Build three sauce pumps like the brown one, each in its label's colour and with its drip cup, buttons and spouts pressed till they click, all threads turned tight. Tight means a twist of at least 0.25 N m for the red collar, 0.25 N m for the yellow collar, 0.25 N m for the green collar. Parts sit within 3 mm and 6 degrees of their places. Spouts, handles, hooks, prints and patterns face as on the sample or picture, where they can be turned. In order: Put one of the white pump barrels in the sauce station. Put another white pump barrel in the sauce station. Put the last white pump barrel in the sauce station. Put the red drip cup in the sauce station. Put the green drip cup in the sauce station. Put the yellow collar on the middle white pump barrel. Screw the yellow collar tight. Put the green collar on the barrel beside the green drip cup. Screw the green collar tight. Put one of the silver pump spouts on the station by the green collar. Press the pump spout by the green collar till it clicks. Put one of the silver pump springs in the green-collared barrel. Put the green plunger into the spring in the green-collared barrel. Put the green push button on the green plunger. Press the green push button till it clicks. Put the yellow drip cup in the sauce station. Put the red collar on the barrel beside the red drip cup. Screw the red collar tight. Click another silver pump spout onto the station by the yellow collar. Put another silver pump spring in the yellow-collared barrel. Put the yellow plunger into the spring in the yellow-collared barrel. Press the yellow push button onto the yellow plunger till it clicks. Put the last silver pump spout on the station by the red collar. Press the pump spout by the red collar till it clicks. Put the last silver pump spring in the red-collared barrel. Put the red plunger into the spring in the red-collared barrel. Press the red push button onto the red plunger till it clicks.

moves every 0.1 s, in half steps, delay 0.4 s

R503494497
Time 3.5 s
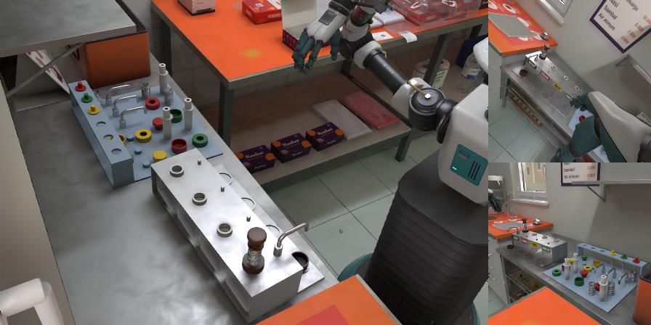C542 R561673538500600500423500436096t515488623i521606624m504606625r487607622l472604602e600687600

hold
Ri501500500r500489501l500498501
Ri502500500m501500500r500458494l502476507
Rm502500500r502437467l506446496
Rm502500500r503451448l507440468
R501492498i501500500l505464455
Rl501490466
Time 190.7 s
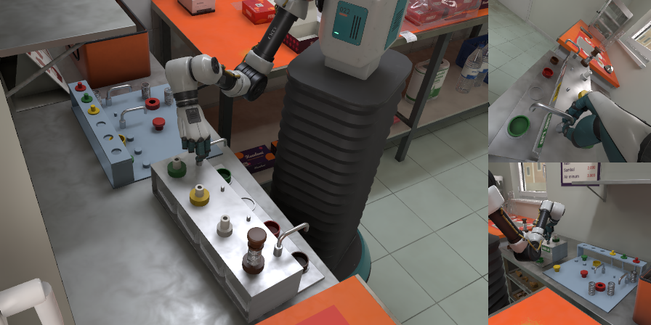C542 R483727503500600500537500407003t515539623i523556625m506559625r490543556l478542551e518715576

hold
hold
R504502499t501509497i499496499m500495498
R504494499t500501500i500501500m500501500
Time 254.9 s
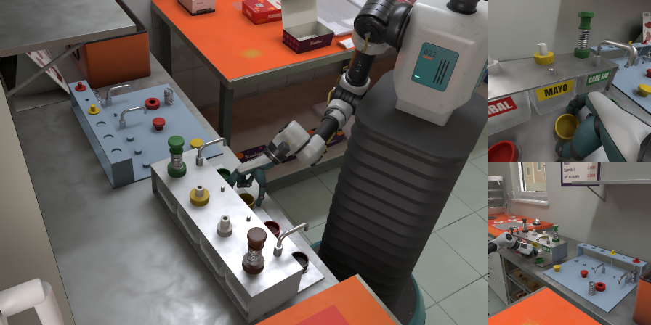C542 R516756489490583445402500518061t515509624i524584626m506585625r490540565l479539559e598721572

R504456505502500499500t500499500i500501500m500501500
R509456516508502498500
R512466536515506494500
R515474558524510489500
R509482576530512487500
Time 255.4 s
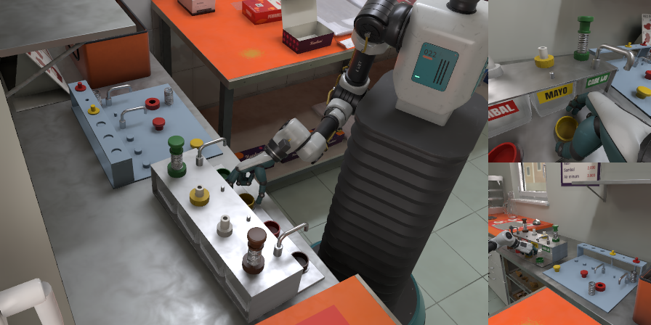C542 R516751489490583445402500518061t515508624i524584626m506585625r490540566l479539559e597721572

R498488582534512486500
R477492581534514486500
R452492580532516489500
R432492574526518490500
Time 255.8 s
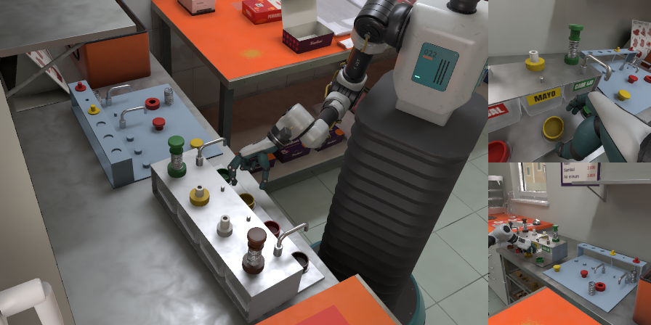C542 R518746501492591458403503524062t515508624i524585626m506586625r490540566l479539559e594718579

R418492563523516491500
R410490555519516493500
R404486548515514496500
R401486545512514497500
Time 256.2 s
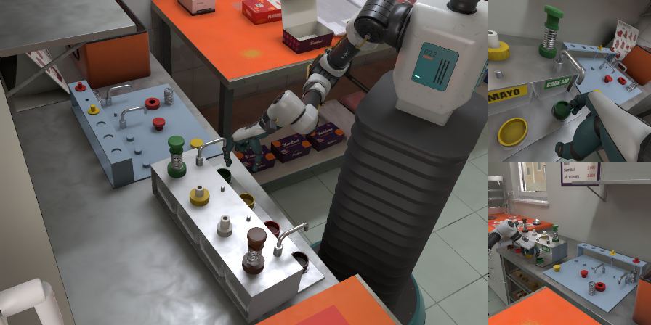C542 R510745518497598478406504535062t515508624i524585626m506586625r490540566l479539559e571706592

R398484542510516497500
R398482542510516497500
R398480544508516498500
R402480549508518500500
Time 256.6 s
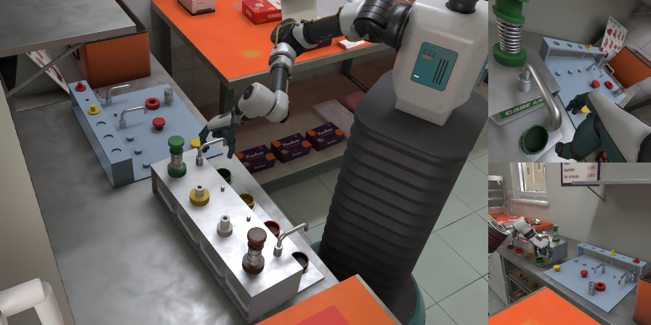C542 R490744530499599489411504545063t515508624i524585626m506586625r490540566l479539559e543679597

R405480552508520500500
R408480557506520498500
R414480562506518500500
R418482569506518500500
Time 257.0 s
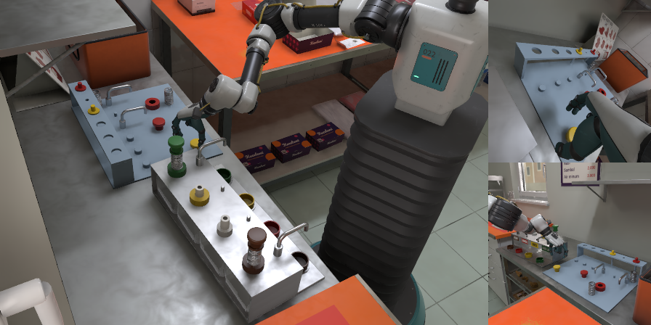C542 R469741539500600495417503555063t515508624i524585626m506586625r490540566l479539559e534671593

R424486576506518500500
R434490583504514501500
R446496595505508503500
R461504603
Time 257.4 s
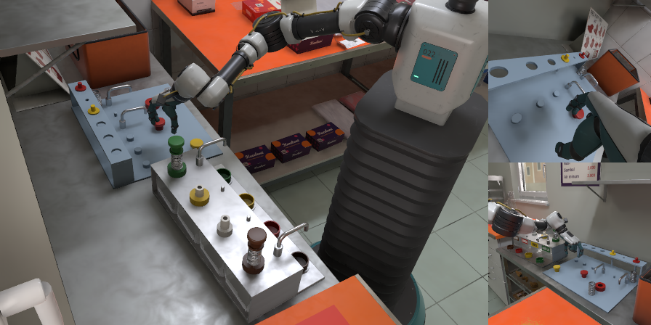C542 R450738551501600499425501566063t515508624i524585626m506586625r490540566l479539559e533679586

R476512607502496501500
R491520607502490501500
R500526608501486502500
R509532604499482502500
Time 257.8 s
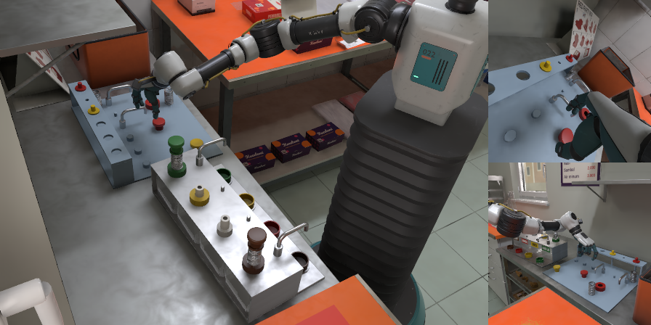C542 R437737570501600501430500572063t515508624i524585626m506586625r490540566l479539559e531678583

R515540598498476501500
R517542582500472500500
R515538554500476500500
R512526526501482502500
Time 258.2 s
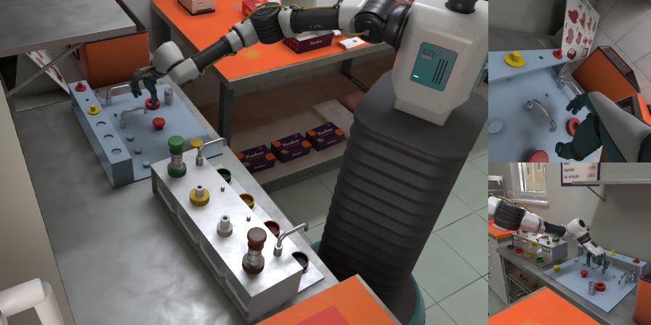C542 R435744592500600501424500565063t515508624i524585626m506586625r490540566l479539559e532668591

hold
hold
hold
R507494496500500500500
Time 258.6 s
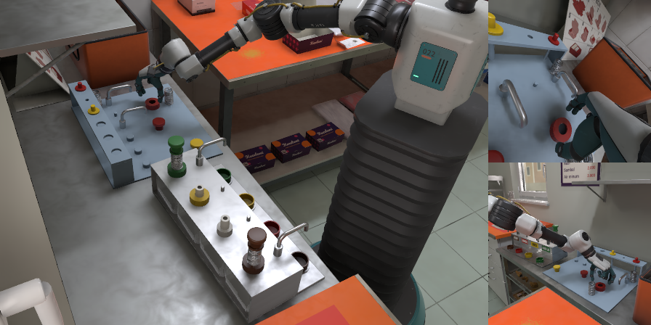C542 R437752605500600500414500551063t515508624i524585626m506586625r490540566l479539559e534671593

hold
hold
hold
hold
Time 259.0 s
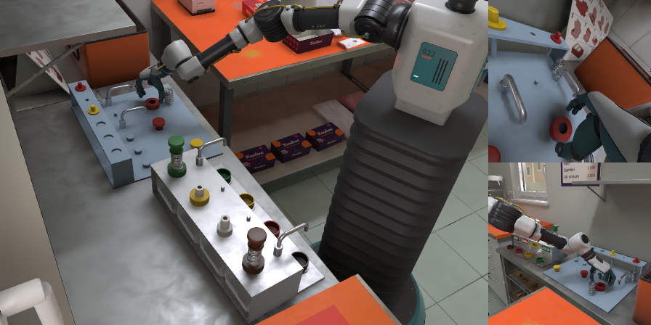C542 R437753605500600500414500550063t515508624i524585626m506586625r490540566l479539559e535671593

R506492498
R508490498
hold
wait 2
R506506498
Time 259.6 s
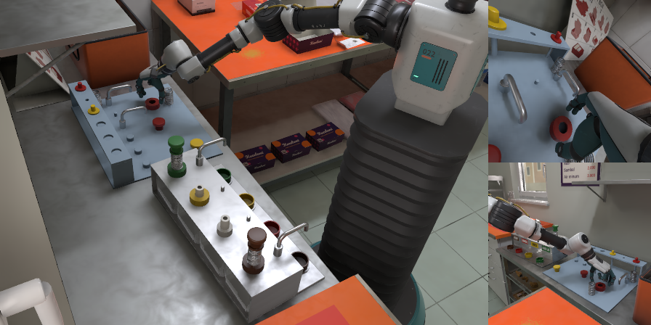C542 R437752605500600500413500550063t515508624i524585626m506586625r490540566l479539559e535670594

R506518498t500507500i499495500m500494500
R508526498t500512500i499489500m500488500
R505520496t500507500i500493500m500492500
R505512496t500506500i500498500m500498500r500500499
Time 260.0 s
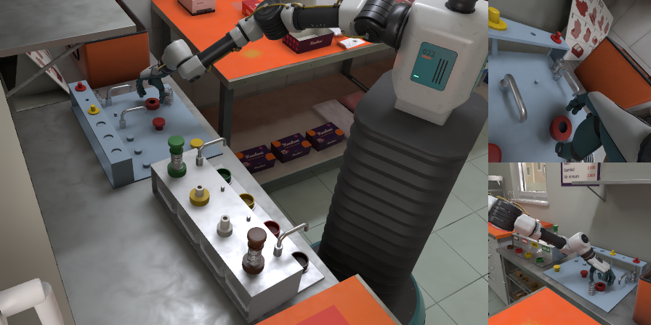C542 R437753605500600500413500550063t515508624i524585626m506586625r490540566l479539559e535671593

R507502496t501513498i500495499m500496499r500500497l500500498
Rt501521496i499490498m500491498
R506494498m500490498r500500497l501500497
Rt502520496i499488498m500488497r500500497
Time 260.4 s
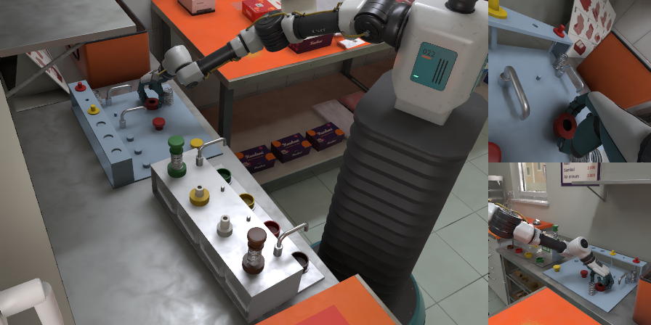C542 R437758605500600500414500550046t515516624i524578626m506577625r490540566l479539559e536679589

Rr500500497l501501498
Rr500500497l500500498
Rt502521495r500500497l500500498
hold
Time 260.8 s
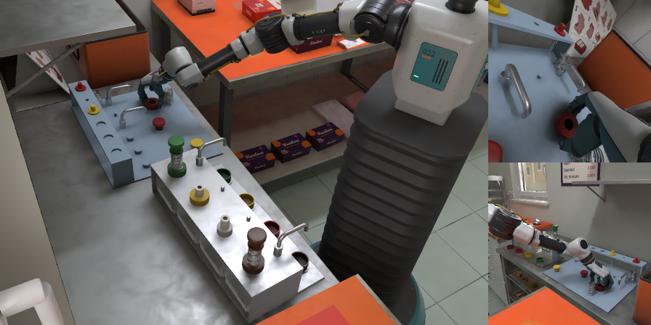C542 R438758605500600500413500550042t515519624i524576625m506576625r490540562l479539556e536679589

Rr500501498l500501498
hold
R503482497
R502462493500502500500r499501499l500501499
R491440477500500500500
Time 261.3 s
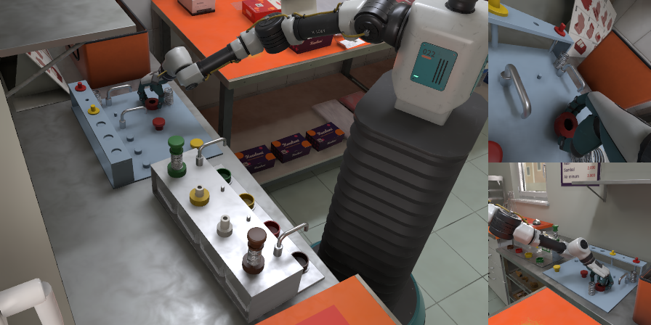C542 R438758605500600500414500550042t515519624i524576625m507576625r491540558l479540553e536679589

R479426456502496499500
R469420436501490498500r500501499l500501499
R465418421501484498500
R465424412501478498500
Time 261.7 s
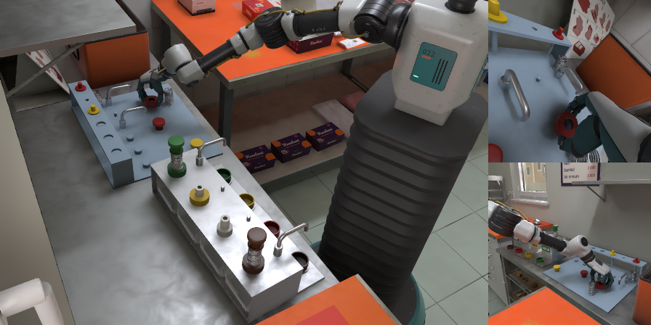C542 R437753603500600500414500551042t515519624i524576625m507576625r490542557l478541552e535672592

R467432407501474498500
R474440403501472498500
R479446398499468498500
R486452394499466498500
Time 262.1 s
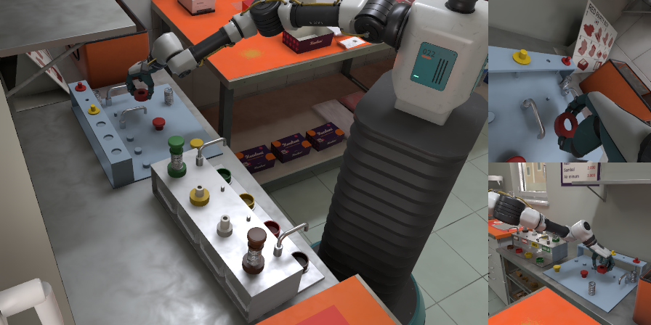C542 R428736586502600502408501539042t515519624i524576625m507576625r490542556l478542551e530666590

R495460387499464498500
R502466385500464500500
R509472387500462500500
R518474387498460499500
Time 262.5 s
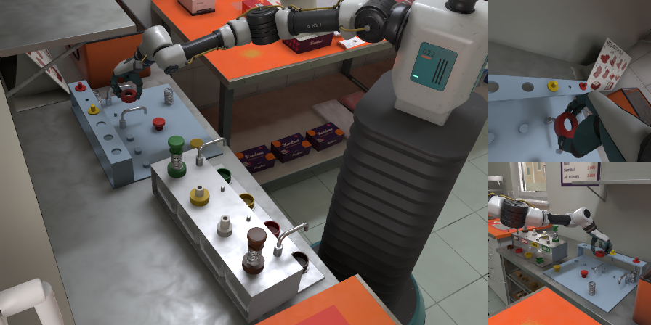C542 R424727568503600502402502521042t515519624i524576625m507576625r490542556l478542551e527671581

R524476387498460499500
R529478390498462499500
R533480389498462499500
R537478390498462499500
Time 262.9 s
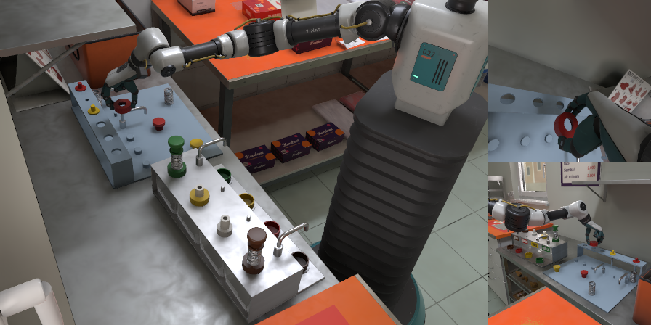C542 R425722545503600503400503494042t515519624i524576625m507576625r490542556l478542551e525677572

R540474393498462499500
R544472394498462499500
R548470397498462499500
R552470398498462499500
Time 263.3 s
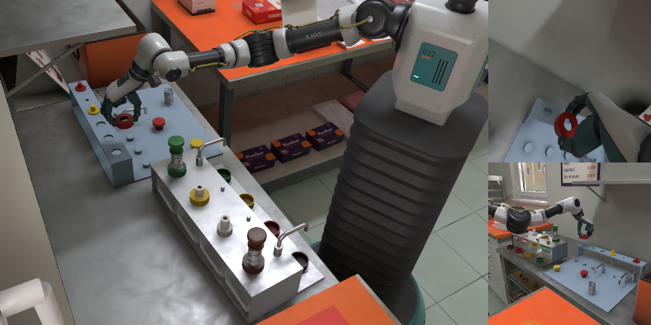C542 R431718522503600503406504467042t515519624i524576625m507576625r490542556l478542551e525681564

R555468401496462499500
R560470404496464499500
R565470407498464501500
R569474407498464501500t503521495r500501500
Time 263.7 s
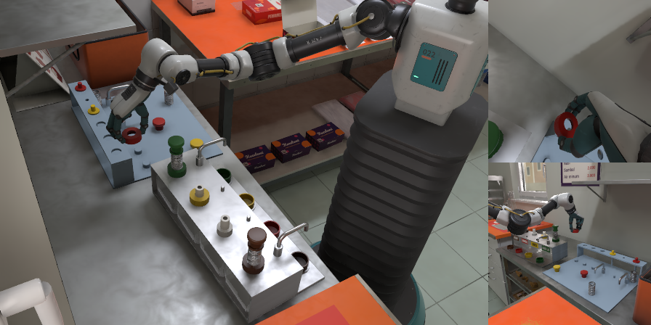C542 R441713501503600502418504443042t515519624i524576625m507576625r490542556l478542551e525685554

R572478411498462501500
R577482412498462499500
R580486417498464499500
R587494419498464501500
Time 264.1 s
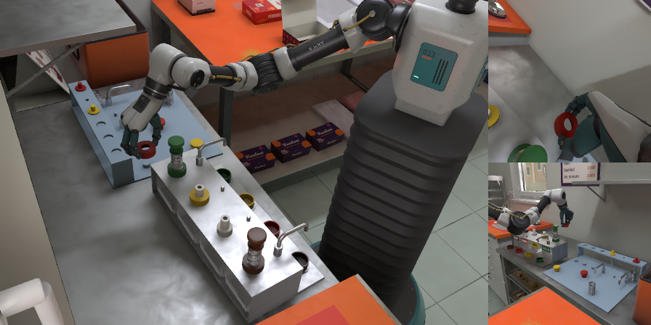C542 R453708481503600502435503424042t515519624i524576625m507576625r490543556l478542551e527689543

R591502424498462501500
R592508428498462501500
R595514431498464501500
R594524438499464502500
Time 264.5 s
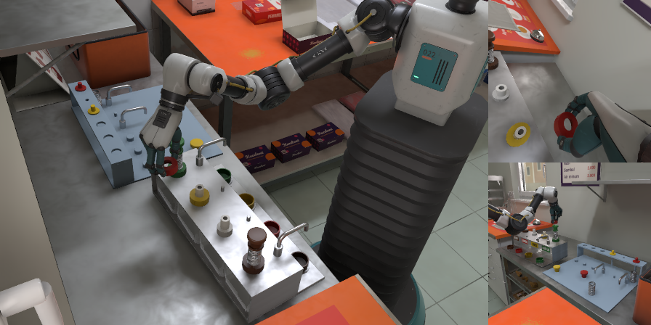C542 R470706464503600501457502410042t516519624i524576625m507576625r490543556l478542551e531694532

R596532441499464502500
R580536452499470502500
R559536466498478501500
R534526482500486500500
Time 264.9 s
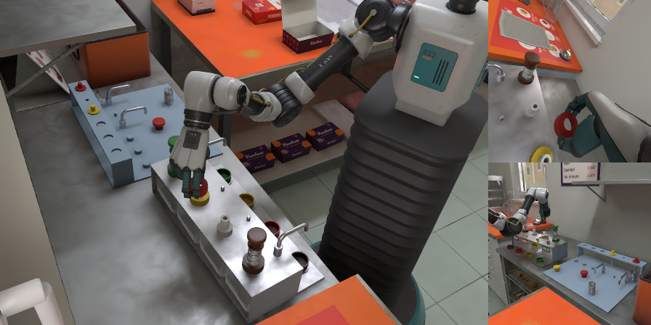C542 R488709450501600500482501402042t516519624i524576625m507576625r490543556l478542551e540700521

R517514493500494500500
hold
R502496501
hold
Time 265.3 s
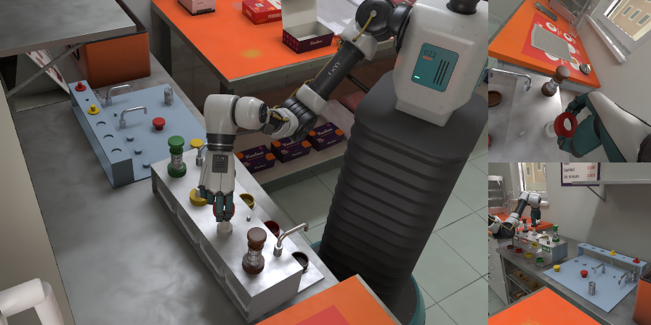C542 R501717443500600500499500400042t516519624i524576625m507576625r490543556l478542551e548705516

hold
Rt501521495
R501498502
R499498504
hold
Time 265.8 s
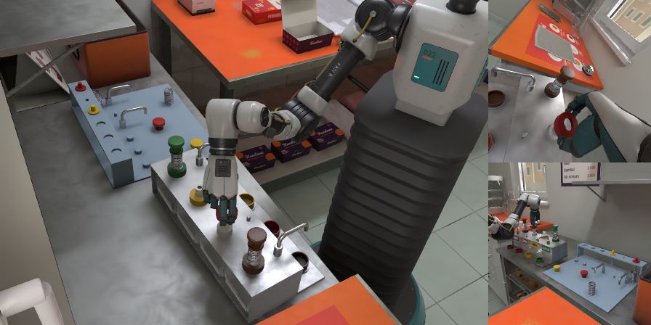C542 R501717443500600500500500400042t516519624i524576625m507576625r490543556l478542551e549705516

hold
hold
R504504499
R504514499501500502500
R504522499
